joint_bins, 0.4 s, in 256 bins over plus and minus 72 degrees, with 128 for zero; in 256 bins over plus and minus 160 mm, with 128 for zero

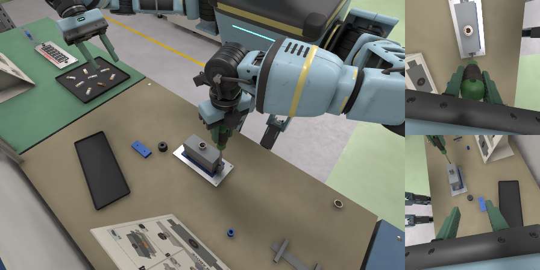R joints 107 59 -60 93 120 -88 -45, 503 -261 1166, 6 66 -75, 100 -9 1, 49. L joints 131 29 -100 110 107 -85 -33, 427 93 1053, -1 1 -100, -93 37 1, 33. Torso joints 448. Base. Camera 731 288 1504, -47 -41 -78, -65 76 -1

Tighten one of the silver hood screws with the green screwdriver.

127 128 128 128 128 128 128 113 122 129 133 128 125 123 39 1 130 128 128 128
